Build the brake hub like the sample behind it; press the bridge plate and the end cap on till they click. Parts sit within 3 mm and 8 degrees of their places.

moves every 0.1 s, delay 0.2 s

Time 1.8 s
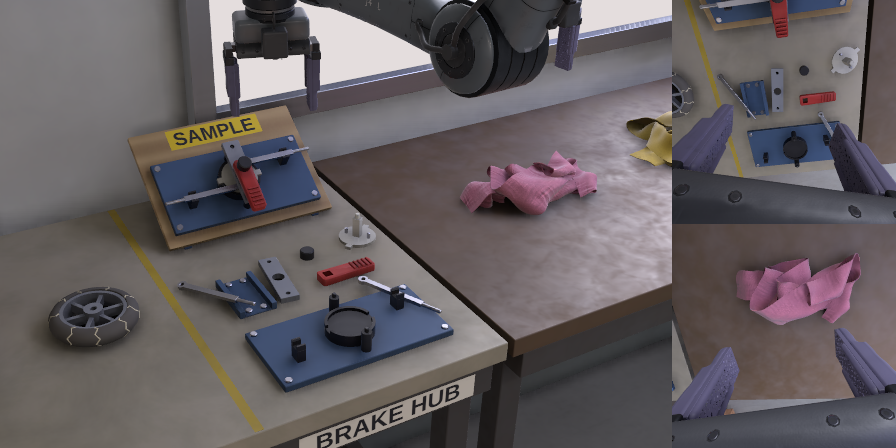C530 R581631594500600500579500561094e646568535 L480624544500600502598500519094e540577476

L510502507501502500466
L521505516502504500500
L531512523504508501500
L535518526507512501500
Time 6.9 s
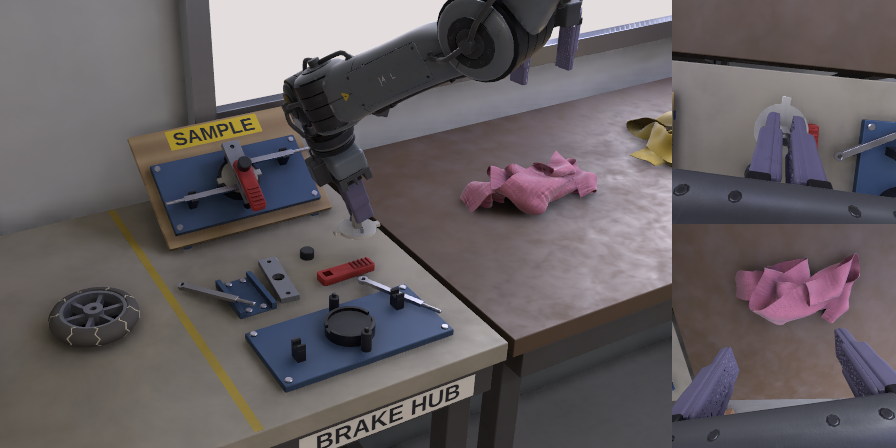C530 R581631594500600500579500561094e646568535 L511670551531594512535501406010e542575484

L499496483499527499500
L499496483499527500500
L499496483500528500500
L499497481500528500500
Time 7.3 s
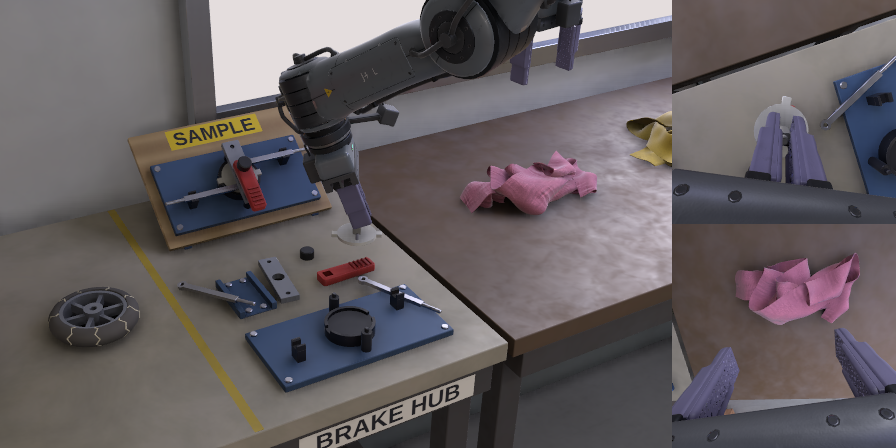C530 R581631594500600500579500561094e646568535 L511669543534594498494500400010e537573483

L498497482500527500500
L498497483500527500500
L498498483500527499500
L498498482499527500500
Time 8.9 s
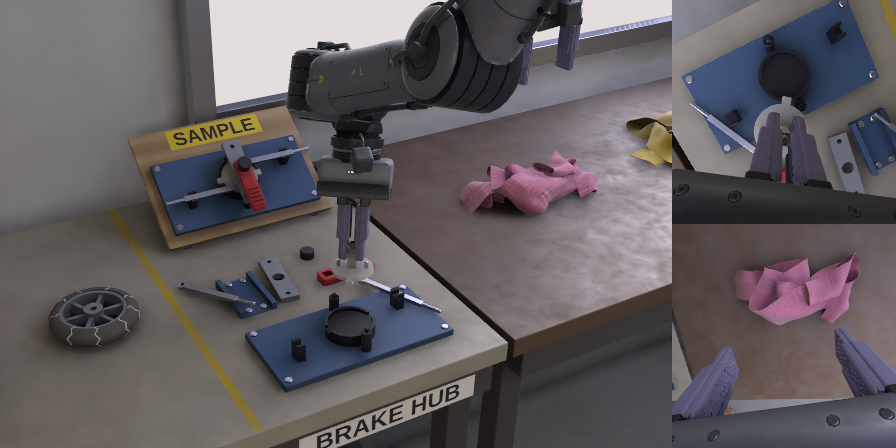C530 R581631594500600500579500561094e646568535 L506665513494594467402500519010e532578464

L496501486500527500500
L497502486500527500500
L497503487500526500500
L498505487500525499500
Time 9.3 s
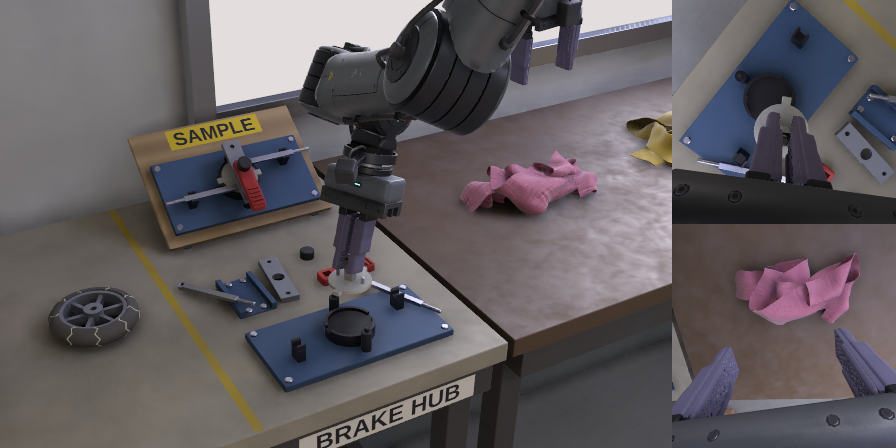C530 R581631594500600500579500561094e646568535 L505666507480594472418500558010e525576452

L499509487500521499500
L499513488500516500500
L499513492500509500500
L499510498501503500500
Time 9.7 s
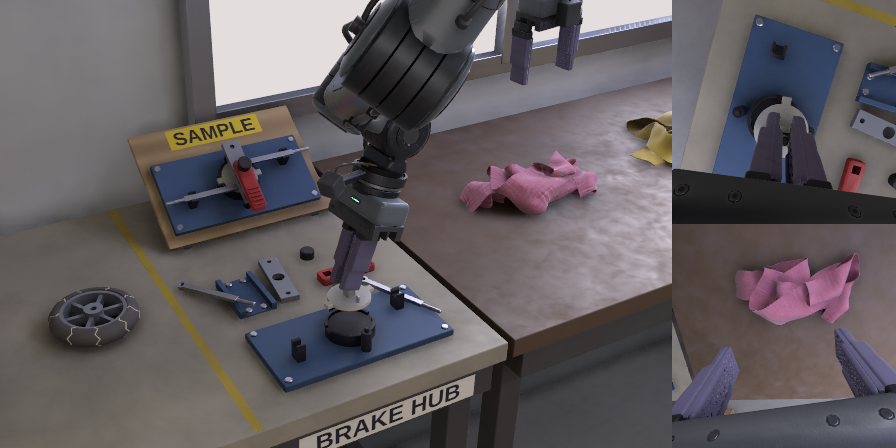C530 R581631594500600500579500561094e646568535 L504668501472594481445500584010e515569443

L499506501
hold
hold
hold
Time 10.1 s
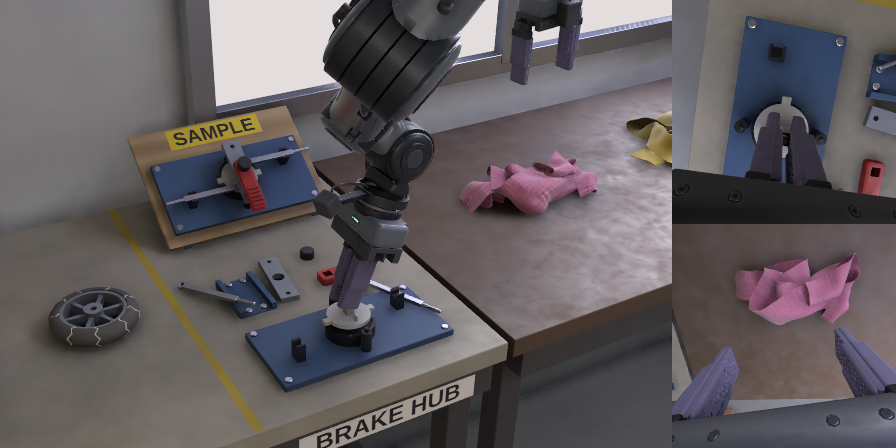C530 R581631594500600500579500561094e646568535 L504673499470594484452500588010e513567442

hold
L501501501
L502503502
L501503501
L500503500
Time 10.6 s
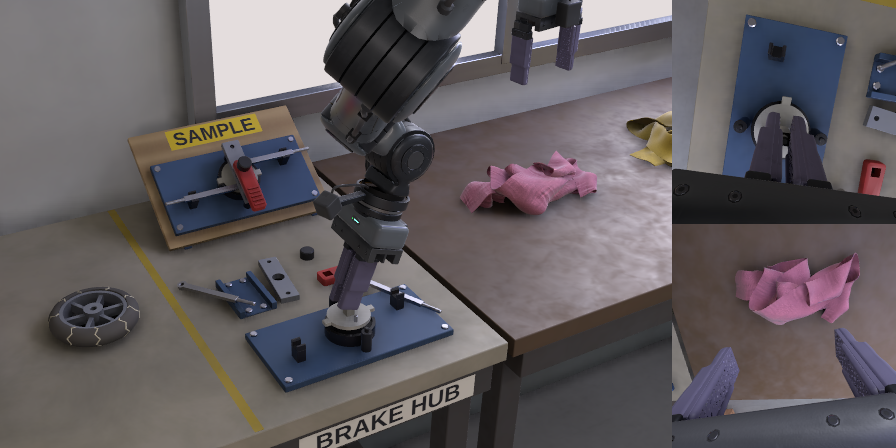C530 R581631594500600500579500561094e646568535 L504674499470594484452500588010e513567442

L500504500
L501505500
L501504500
L500502500
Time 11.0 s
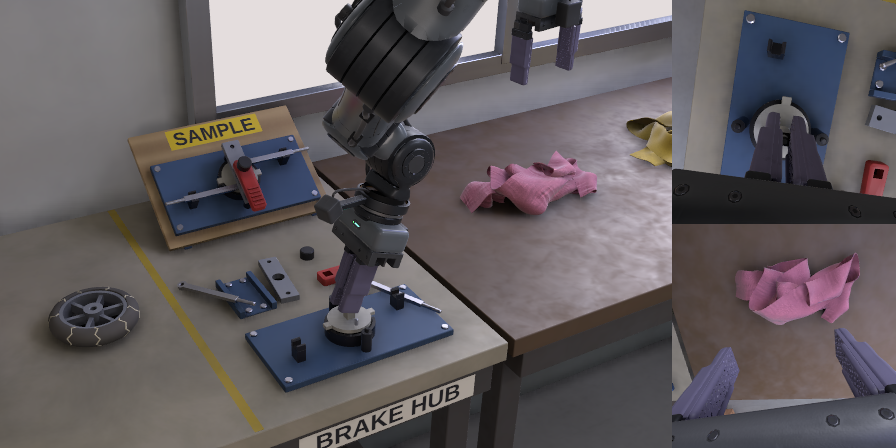C530 R581631594500600500579500561094e646568535 L504675499470594484452500588010e514568443

hold
hold
L500500500500500500512
hold
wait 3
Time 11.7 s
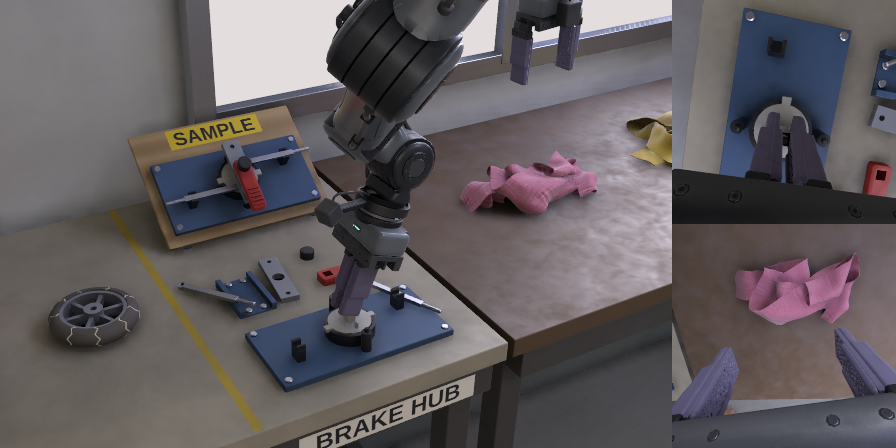C530 R581631594500600500579500561094e646568535 L504676499470594484452500588010e514568443

hold
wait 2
L501490501499504500500
L502480504499510501500
L504480509499516502500
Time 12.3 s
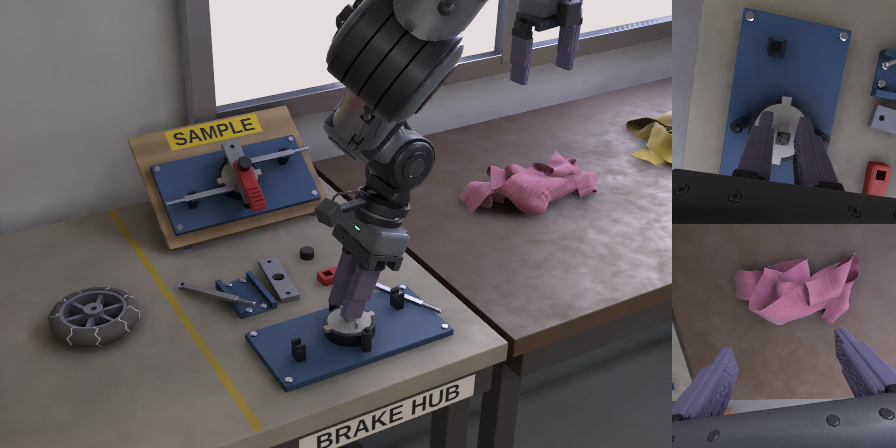C530 R581631594500600500579500561094e646568535 L504676499470594484452500588022e514568443

L508485514499522503507
L511490519499526504500
L512495521500526504500
L513499522500526504500
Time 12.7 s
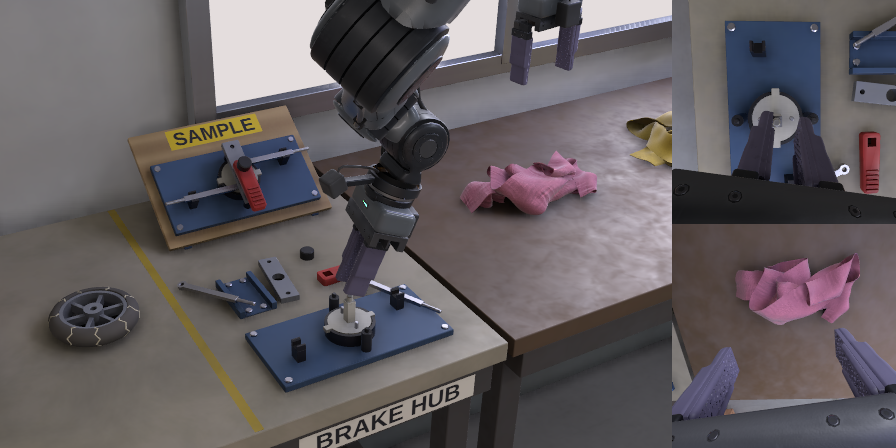C530 R581631594500600500579500561094e646568535 L506668503464593491474500597022e510565442

L514502523500527503500
L515505523501527503500
L514506521501526503500
L513508518501524503500
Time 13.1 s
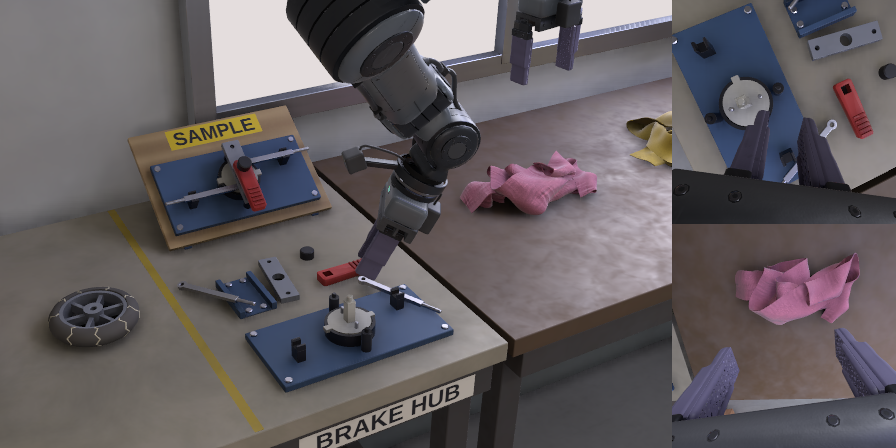C530 R581631594500600500579500561094e646568535 L512667513458591506515500599029e505560449

L511510516502522503500
L508511512502518502500
L505511508501512501500
L503507504500506501500
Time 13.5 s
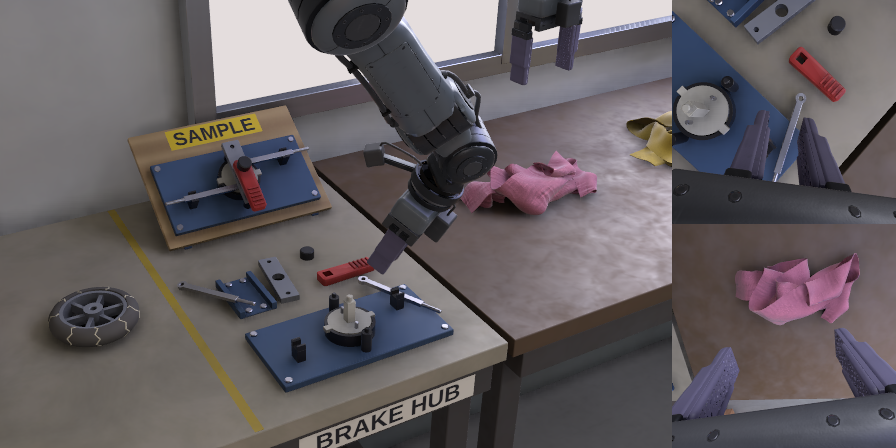C530 R581631594500600500579500561094e646568535 L518671521459588524550500587029e503557458

L502503502
hold
hold
hold
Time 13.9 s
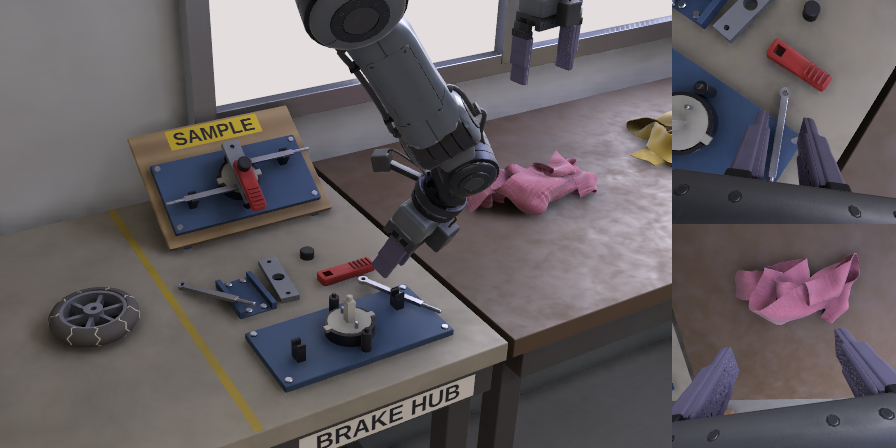C530 R581631594500600500579500561094e646568535 L520674523461587529560500580029e503558461

hold
L500500499
L501501499
hold
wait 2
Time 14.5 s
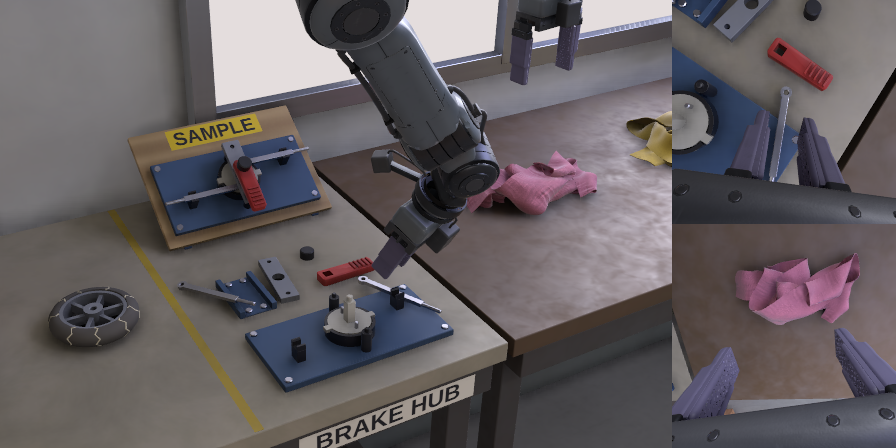C530 R581631594500600500579500561094e646568535 L520674523461587529560500580029e503558461

L498506500500500500497
L497513501
L498517502
L498516502
L498513502
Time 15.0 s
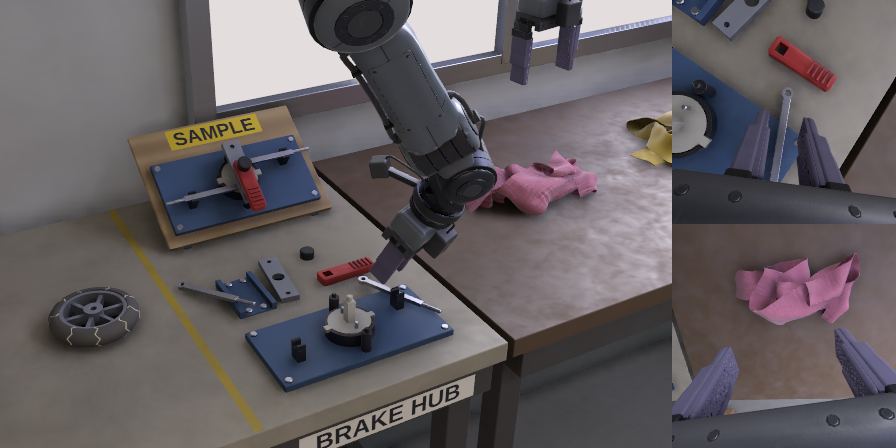C530 R581631594500600500579500561094e646568535 L519677523461587529560500580029e505559462

L498508501
L499504501
hold
hold
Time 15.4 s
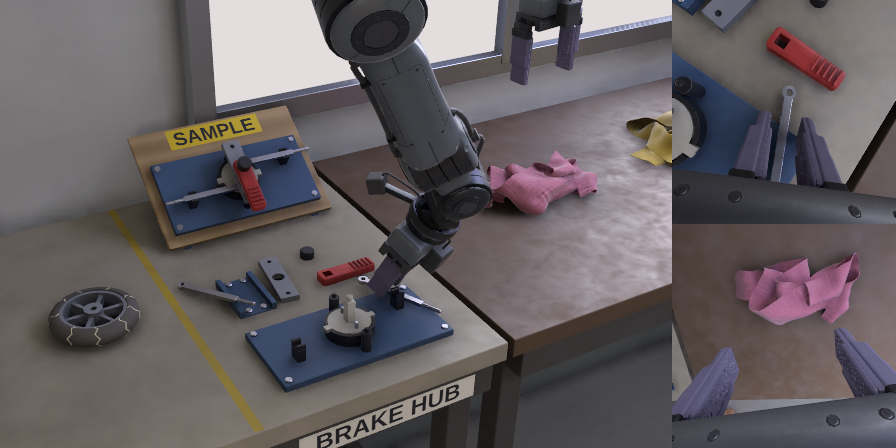C530 R581631594500600500579500561094e646568535 L518683524461587529560500580026e508562464

L500500500500500499473
hold
hold
hold
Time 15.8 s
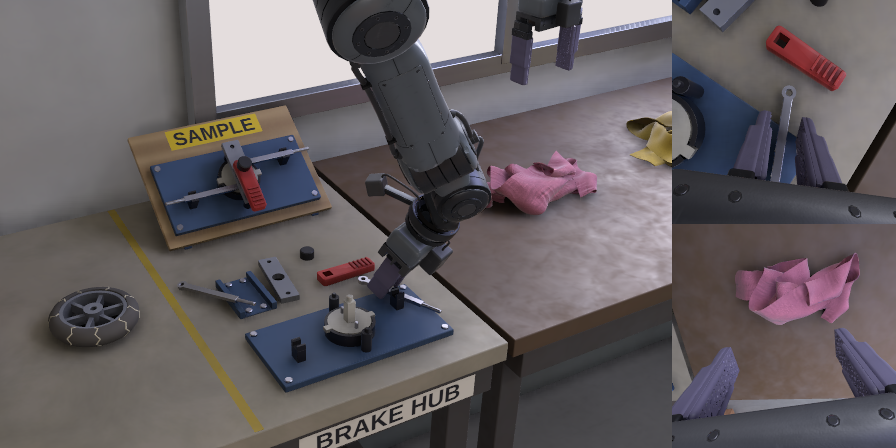C530 R581631594500600500579500561094e646568535 L518683524461588529560500580026e508562464

hold
hold
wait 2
L500492499500495501500
L499485498500490501500
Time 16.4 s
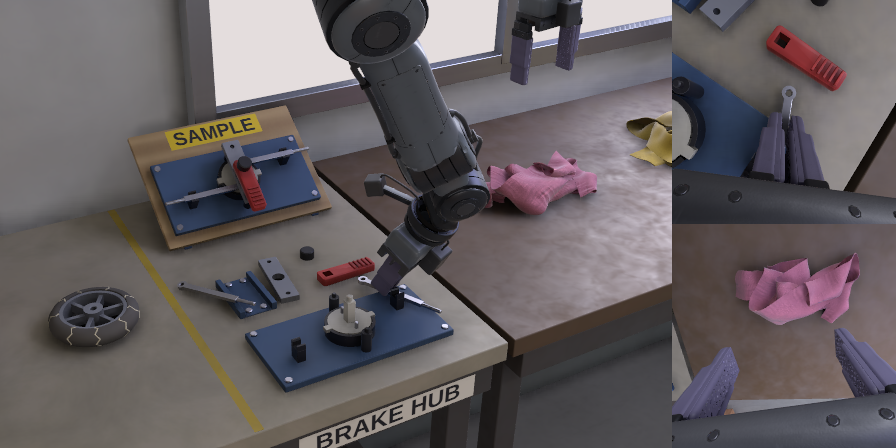C530 R581631594500600500579500561094e646568535 L518683524461588529560500580007e508562464

L497485497500484500500
L496486494500479500500
L497487492500477500500
L496488491500476500500
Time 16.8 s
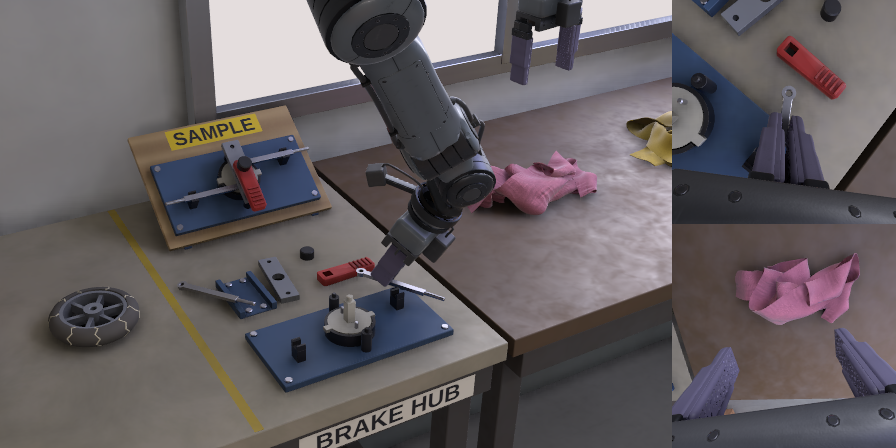C530 R581631594500600500579500561094e646568535 L517678523457587523547500588007e508562462

L495489489500475500500
L494490487500475500500
L494493486500475500500
L493495485500475500500
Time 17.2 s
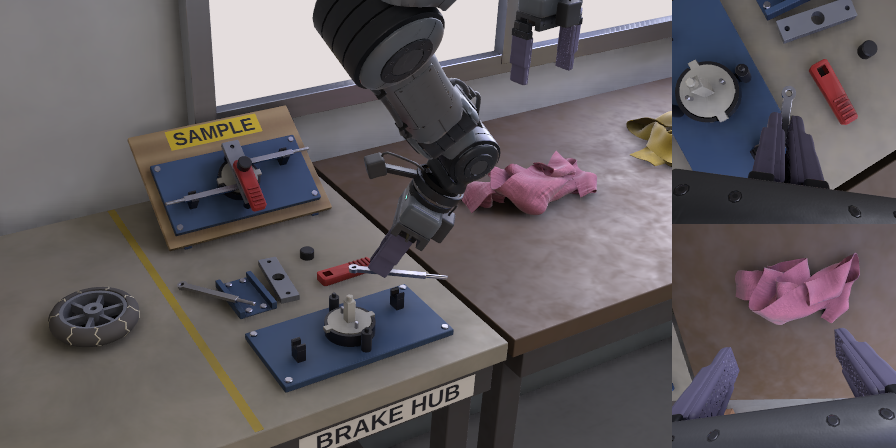C530 R581631594500600500579500561094e646568535 L516673519452588506512500599007e511566455

L494498485500476500500
L494501485500477500500
L495504486500481500500
L496507489499485500500
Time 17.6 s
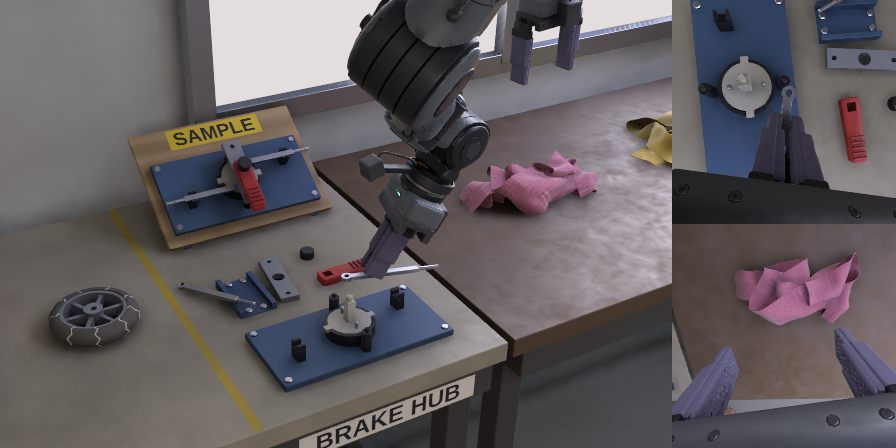C530 R581631594500600500579500561094e646568535 L513671513454588488474500597007e520572449

L497508494499492501500
L499508499
L499505501501500500500
hold
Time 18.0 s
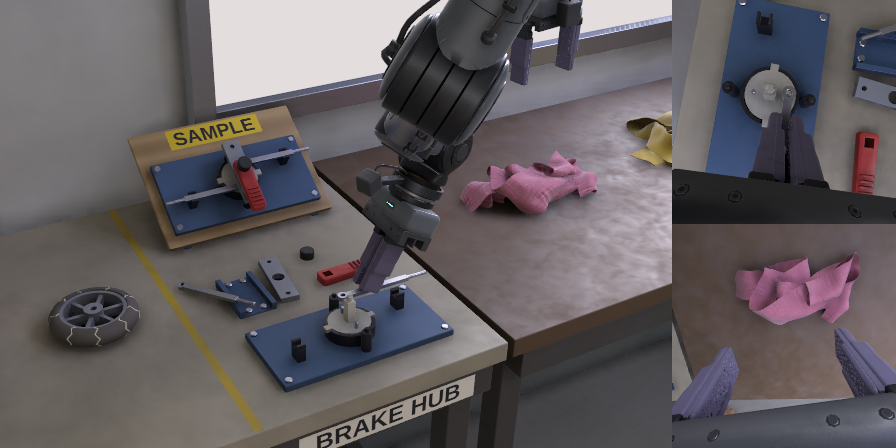C530 R581631594500600500579500561094e646568535 L511673508457587477453501588007e525576448

hold
hold
L500501500
L500502500
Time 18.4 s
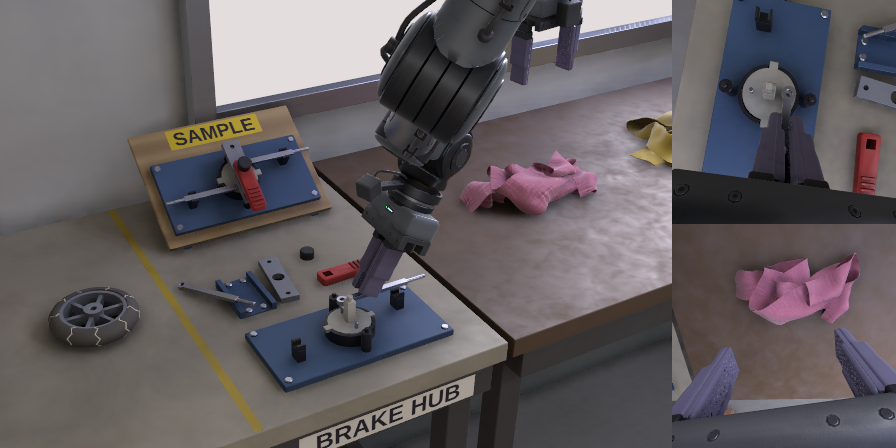C530 R581631594500600500579500561094e646568535 L511675508457588478453500588007e525576449

L500503500
L501503500
L500503500
L500504500
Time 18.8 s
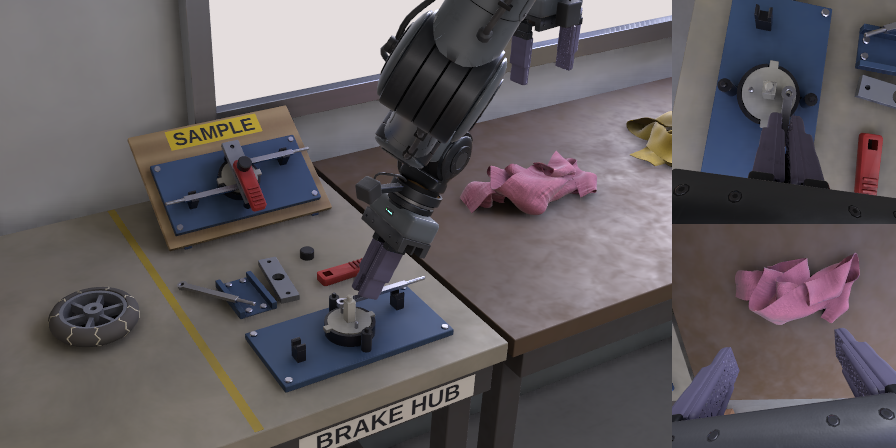C530 R581631594500600500579500561094e646568535 L511676508457588478453500588007e525576449

L500505500
L500506500
L500505500
L500503500
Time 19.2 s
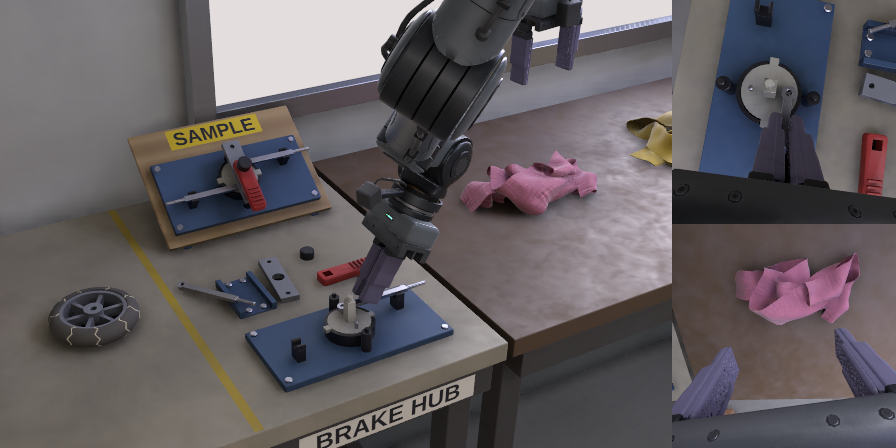C530 R581631594500600500579500561094e646568535 L511678508457588478453500588007e525576450

hold
hold
L500501500500500500512
hold
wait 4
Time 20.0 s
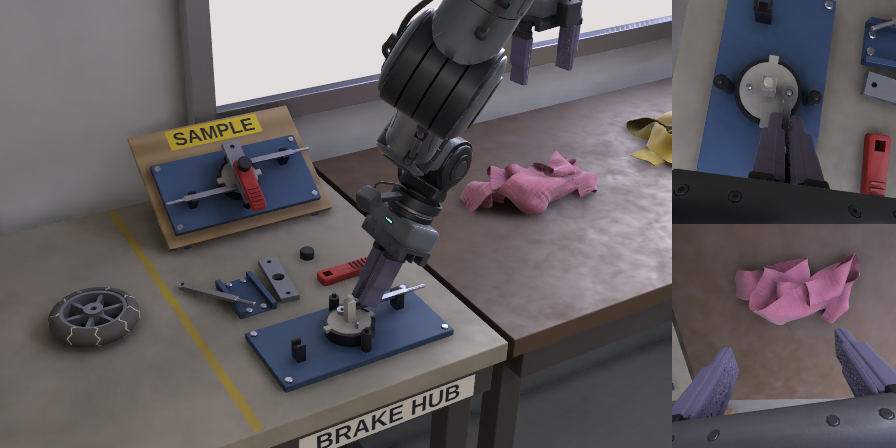C530 R581631594500600500579500561094e646568535 L511679508457588478453500588007e525576451

hold
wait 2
L497487500500502500500
L491474502500505500500
L476470506499512500500
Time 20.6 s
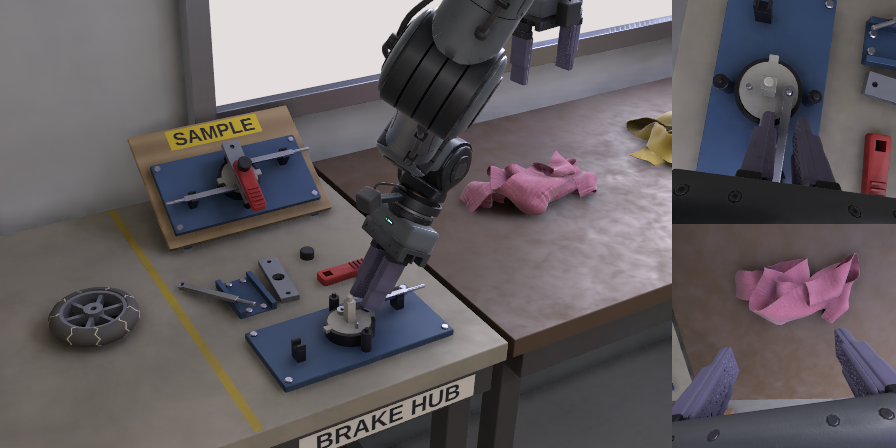C530 R581631594500600500579500561094e646568535 L511679508457588478453500588019e525576451

L463472510499520500507
L453479513500524500500
L448488514500526500500
L447494515500526500500
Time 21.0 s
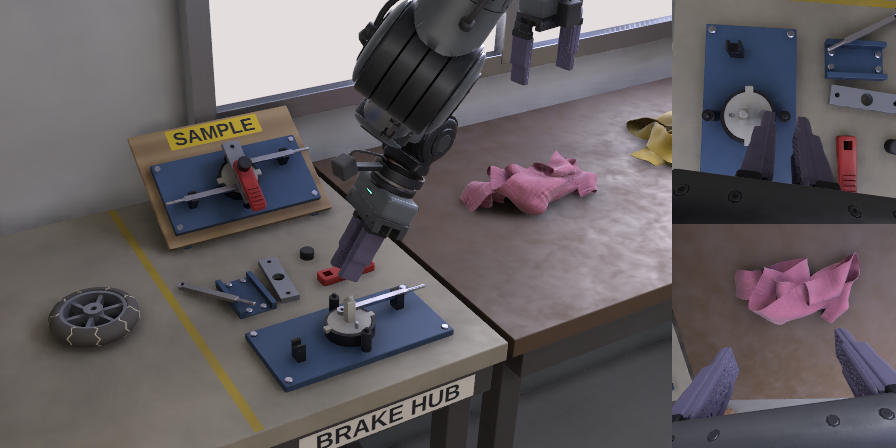C530 R582631594500600500579500561094e646568535 L501667511454588485470500596019e517571446

L447499515500526500500
L448505514501526500500
L449509514501526500500
L454513513500525500500
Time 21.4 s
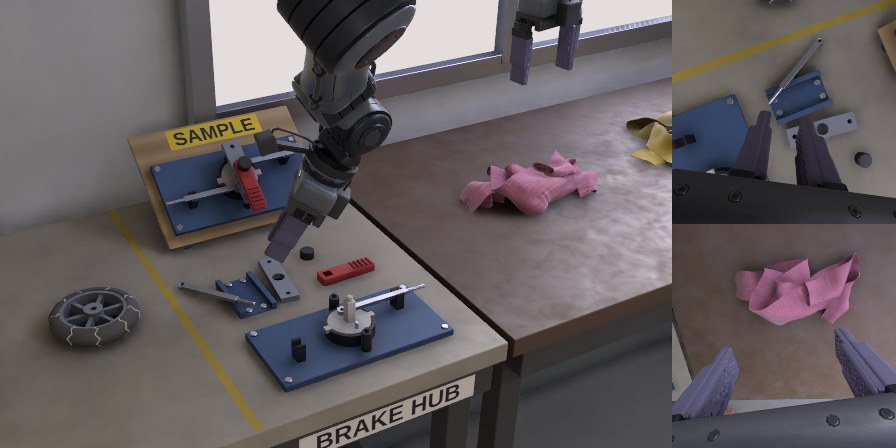C530 R581631594500600500579500561094e646568535 L478664517452587504510501599026e502557448

L462517512500522500500
L475521508501515499500
L486521504501508499500
L495513502501504500500
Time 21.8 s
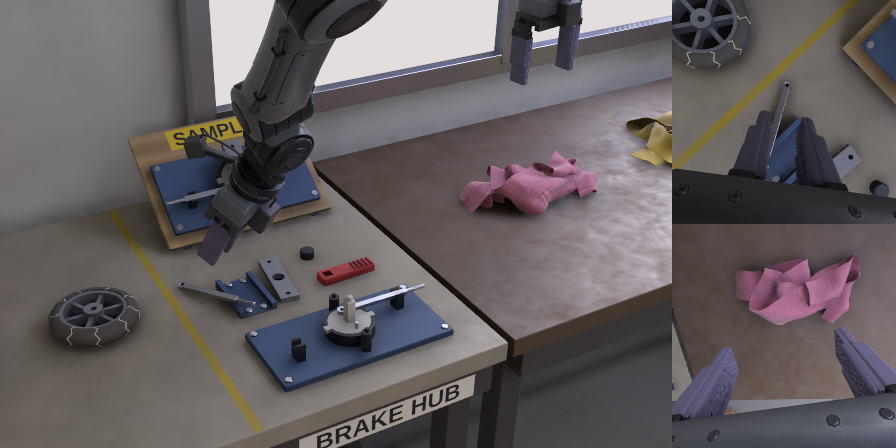C530 R581631594500600500579500561094e646568535 L457670523456587522546501589026e499554454

hold
hold
hold
hold
